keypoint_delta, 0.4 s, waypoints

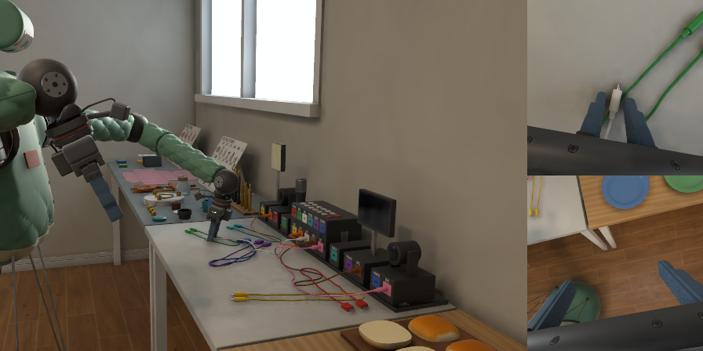R -249 197 837, 39 91 15, 36 0 -93, 110. L -172 529 1777, -24 97 5, 23 0 97, 26. Base. Camera 549, 0 17 99, 100 -2 0

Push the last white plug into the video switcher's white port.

R499500500502500499501499499 L499500501494500474506500524 B500500500
